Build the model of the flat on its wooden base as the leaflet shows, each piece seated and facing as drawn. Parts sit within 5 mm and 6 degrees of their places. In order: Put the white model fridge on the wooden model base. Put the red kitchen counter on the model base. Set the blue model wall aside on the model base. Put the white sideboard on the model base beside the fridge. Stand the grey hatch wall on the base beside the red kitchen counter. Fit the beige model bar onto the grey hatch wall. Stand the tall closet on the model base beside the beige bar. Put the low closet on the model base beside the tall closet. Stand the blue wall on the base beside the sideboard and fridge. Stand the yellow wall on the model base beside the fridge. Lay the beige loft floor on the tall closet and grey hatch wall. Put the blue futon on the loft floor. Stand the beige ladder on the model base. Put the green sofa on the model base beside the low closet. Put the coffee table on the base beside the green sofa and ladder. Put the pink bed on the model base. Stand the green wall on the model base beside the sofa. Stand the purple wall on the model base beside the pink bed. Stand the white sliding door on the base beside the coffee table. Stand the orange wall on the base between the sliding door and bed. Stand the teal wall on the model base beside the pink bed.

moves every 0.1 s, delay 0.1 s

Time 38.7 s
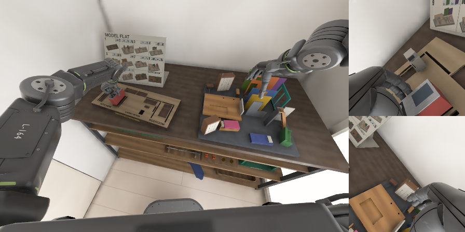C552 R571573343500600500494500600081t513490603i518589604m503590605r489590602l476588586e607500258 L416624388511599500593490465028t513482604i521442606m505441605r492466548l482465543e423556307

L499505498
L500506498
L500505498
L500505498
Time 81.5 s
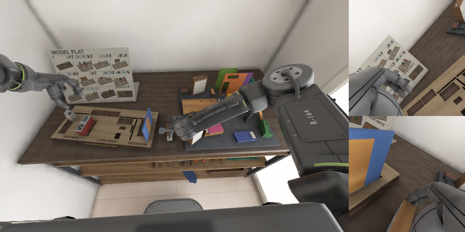C552 R494634335475597500493498600076t512495604i520583605m506583605r492536547l482535543e571553315 L417573325500600500488500401048t512491604i520431606m505430605r492466556l482468550e371543242

Rr500500503
Ri500503500r500499503l500499502
Rm499501500r500499506l501499505
Rt500499500m499501500l501499504
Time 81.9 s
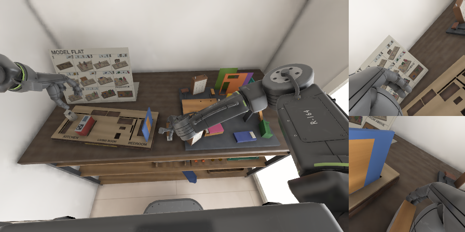C552 R494634335475597500493498600081t512491603i520589604m506588605r492535550l481534545e571553315 L417573325500600500488500401048t512491604i520431606m505430605r492466556l482468550e371543242

Rr500499504
Rl500500501
Rl500500501
Rr500500501l500500501
hold
hold
Rl500499501
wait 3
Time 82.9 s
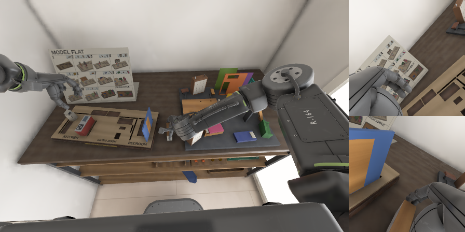C552 R494634335475597500493498600081t512490603i520588605m505589605r492534556l482532550e571553315 L417573325500600500488500401048t512491604i520431606m505430605r492466556l482468550e371543242

hold
R501498499
R501492499
R501483499e501485500 Le501499501
R501470499500498500500e502474499
R501463499500495499500t500507501i500496501m500498500e506468497 Le500501502
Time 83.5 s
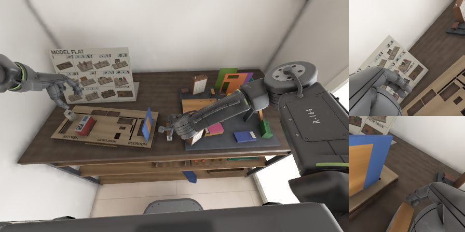C552 R494631335474597500493498600081t512490603i520588605m505589605r492534556l482532550e572551314 L417572325500600500488500401048t512491604i520431606m505430605r492466556l482468550e371543242

R501467500501488498500t500513501i500490501m500492500e507470496
R501479499501483497500t500515501i500488501m500489500
R500490499501478497500t500513500i500490500m500489500
R500496499501476497500t500512500i500491500m500489500
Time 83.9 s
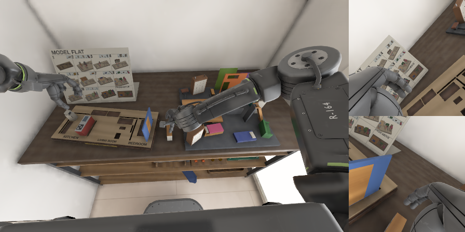C552 R494622335477597497478498598058t512506605i520576606m505578605r492534556l482532550e574541313 L417573325500600500488500401048t512491604i520431606m505430605r492466556l482468550e371543242

R500498500502476497500t500507500i500491500m500488500
R501498500502476496500t500503500i500495500m500492500
R501499500502476496500t501508499i500501499m500499499r500500499e504493497
R500499499502475496500t500501500i500498500m500498500r499500500
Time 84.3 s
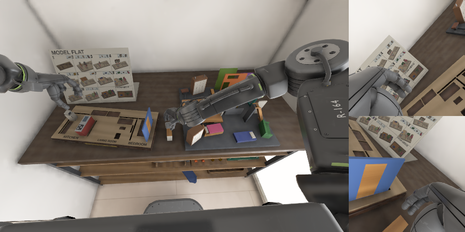C552 R494622335482598494457497590042t512513604i520568606m505567606r492534556l482532550e575539313 L417573325500600500488500401048t512491604i520431606m505430605r492466556l482468550e371544242

R500500499502475497500t500501500i500498500m500497500e502494498
R500499500502476497500t500506499i500493499m500493499r500500499l501501499e498493499
R500500499502476497500t500499500i500497500m500498500r501500500l501500500
R500501499503476498500
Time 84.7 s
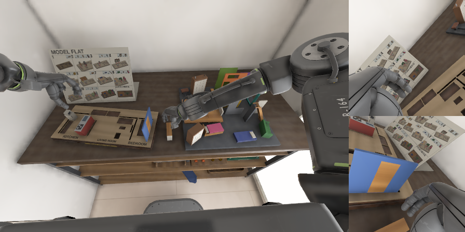C552 R494622335488599492434498575033t513518604i520564605m505563605r491534555l482533550e576536312 L417572325500600500488500401048t512491604i520431606m505430605r492466556l482468550e371543242

R500501499503476498500r500500501
R501502499503476498500
R501502499504476498500
R501502499504476498500
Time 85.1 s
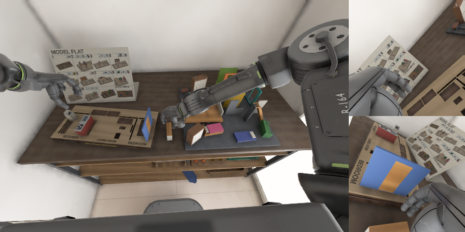C552 R493622335492599492417498556037t513514604i520564606m505564605r492534556l483532550e572531312 L417572325500600500488500401048t512491604i520431606m505430605r492466556l482468550e371543242

R501502499504478498500
R500501499503481499500
R501501499502483499500e485494500
R501502499502481499500
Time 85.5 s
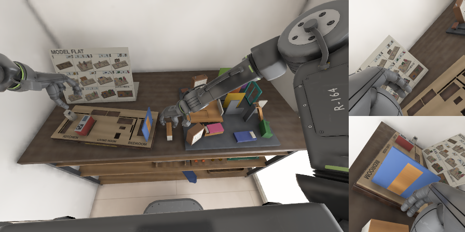C552 R493623335495600495406497535037t513514604i520564606m505564605r492534556l483532550e564525312 L417572325500600500488500401048t512491604i520431606m505430605r492466556l482468550e371543242

R503503498503479497500
R503504498503477497500e495506503
R502503498504477497500
R501503499503479498500
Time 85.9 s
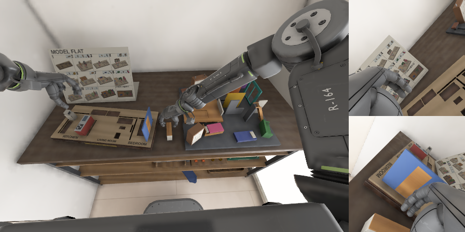C552 R494624335498600497401498514037t513514604i520564606m505564605r492534556l483532550e561525312 L417572325500600500488500401048t512491604i520431606m505430605r492466556l482468550e371543242

R501502499503483499500e499509503
R501501499502488499500
hold
R501500499
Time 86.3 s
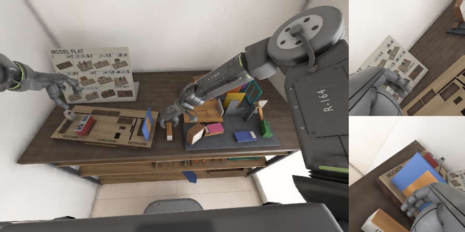C552 R494624335500600500400500496037t513514604i520564606m505564605r492534556l483532550e561527313 L417572325500600500488500401048t512491604i520431606m505430605r492466556l482468550e371543242

hold
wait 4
R500498500500501501500
R497495502502501503500
R493490506504502505500
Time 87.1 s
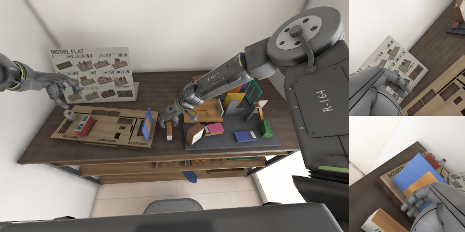C552 R494624335500600500400500495037t513514604i520564606m505564605r492534556l483532550e561527313 L417572325500600500488500401048t512491604i520431606m505430605r492466556l482468550e371543242

R489485510506503507500e503497499
R485479515509505509500e503494498
R484473520512508510500e504492497
R484468525514510510500e506491496
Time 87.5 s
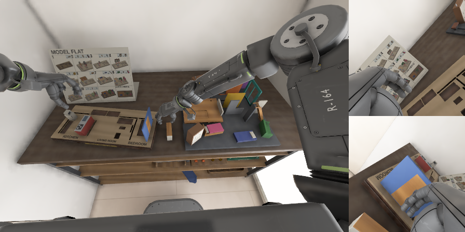C552 R489620339492599507400493498037t513514604i520564606m505564605r492534556l483532550e562527313 L417572325500600500488500401048t512491604i520431606m505430605r492466556l482468550e371543242

R488465528515512508500e508490495
R493465528515513504500
R499465526515513500500e509489494
R506468521512513495500e510488493
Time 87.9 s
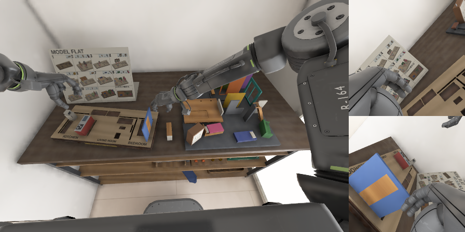C552 R485609348487596523402484508037t513514604i520564606m505564605r492534556l483532550e564523311 L417572325500600500488500401048t512491604i520431606m505430605r492466556l482468550e371543242

R512470515508512491500e511488493
R519473509503510488500e512488492
R522475504497507487500e513489492
R523476496492503487500e512489492
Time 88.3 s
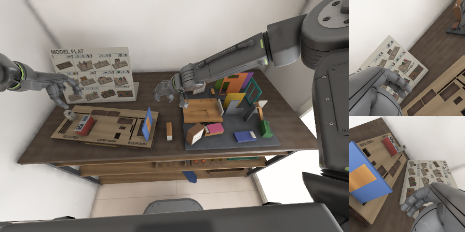C552 R489600354499594533402492520037t513514604i520564606m505564605r492534556l483532550e567519309 L417572325500600500488500401048t512491604i520431606m505430605r492466556l482468550e371543242

R519476486488499489500e512489492
R514475477485494492500e512490492
R509474470484490495500e512492492
R504472467483487499500e511494493
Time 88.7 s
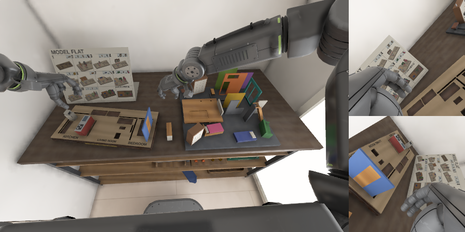C552 R495593350510597522402505520037t513514604i520564606m505564605r492534556l483532550e571515306 L417572325500600500488500401048t512491604i520431606m505430605r492466556l482468550e371543242

R500472467484485502500e510496494
R497472469485485505500e509497495
R496474473488486507500e507498496
R496478478490489507500e505498497
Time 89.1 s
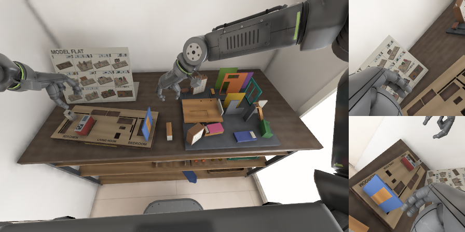C552 R495585340506600507400506504037t513514604i520564606m505564605r492534556l483532550e575513303 L417572325500600500488500401048t512491604i520431606m505430605r492466556l482468550e371543242

R497484485493492505500e504500499
R498490491496495503500e501501500
Re500501501
hold
